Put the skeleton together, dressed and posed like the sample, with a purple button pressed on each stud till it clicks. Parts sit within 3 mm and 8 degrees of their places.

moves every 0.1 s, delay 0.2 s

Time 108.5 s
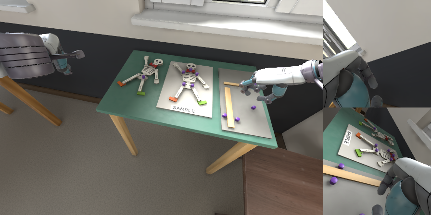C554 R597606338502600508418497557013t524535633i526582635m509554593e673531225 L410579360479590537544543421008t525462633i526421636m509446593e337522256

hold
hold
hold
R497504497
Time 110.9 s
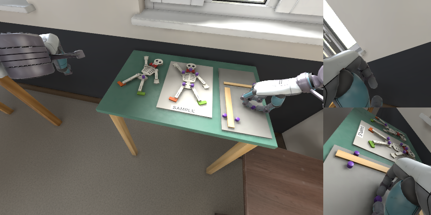C554 R600617333500600500415500552003t524541632i527575634m509555581e673532226 L410579360479590537544543421008t525462633i526421636m509446593e337522256

Rt500502500i500498500
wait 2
R500497500t500503499
R500493500t501503499
R500488500i501497499
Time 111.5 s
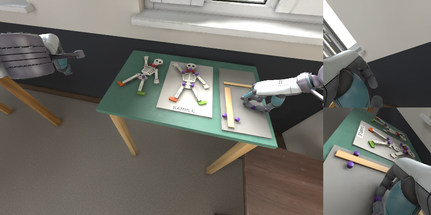C554 R600617333500600500415500552002t524542633i527574634m509555581e673532226 L410579360479590537544543421008t525462633i526421636m509446593e337522256

R498485501
R488477507
R475472515i500497499
R462479522
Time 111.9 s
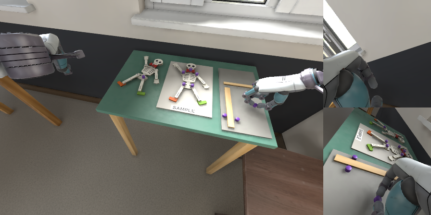C554 R599612334500600500415500552001t524543633i527574635m509555581e673532225 L410579360479590537544543421008t525462633i526421636m509446593e337522256

R455491527e489482548
R452500528e485481553
R452500529e482483553
R452501527e481487551
